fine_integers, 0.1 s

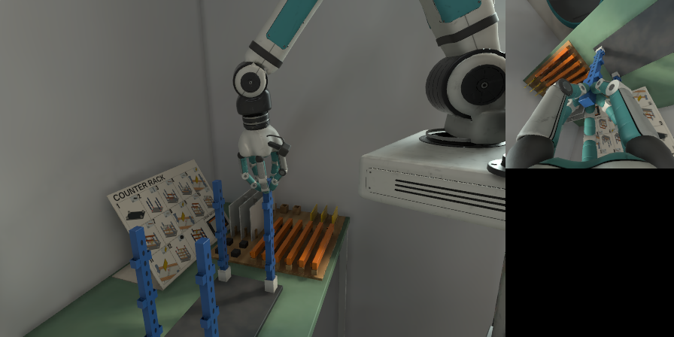R 414 185 1124, 5 -19 -98, 93 36 -3, 12, tips 0 -14 146, 14 -5 147, 7 11 146, -8 11 145, -16 -5 147. Base. Camera -92 719 1368, 69 -67 -26, -71 -71 -5
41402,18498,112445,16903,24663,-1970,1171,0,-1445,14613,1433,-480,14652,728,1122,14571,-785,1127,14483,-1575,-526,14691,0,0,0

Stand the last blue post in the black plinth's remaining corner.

41494,18517,111954,16900,24662,-1959,0,0,649,13217,-1267,120,12752,723,-1081,13369,-880,-776,13495,1325,174,12591,0,0,0
